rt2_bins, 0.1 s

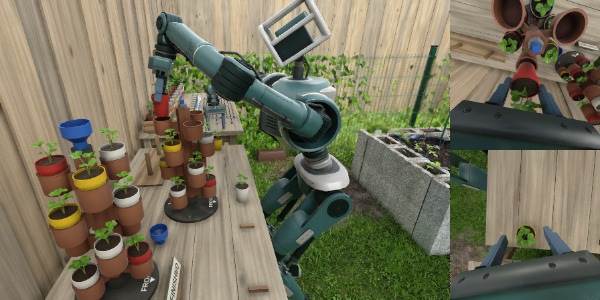R 329 -394 136, -8 32 -94, 97 26 0, 74. L 512 117 433, 26 -1 -97, 1 100 -1, 55. Base. Camera 341 955 611, -4 -91 -41, -100 5 -2

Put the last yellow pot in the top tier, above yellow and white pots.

0 128 127 127 128 128 128 84 128 128 128 128 128 128 134 128 128 128
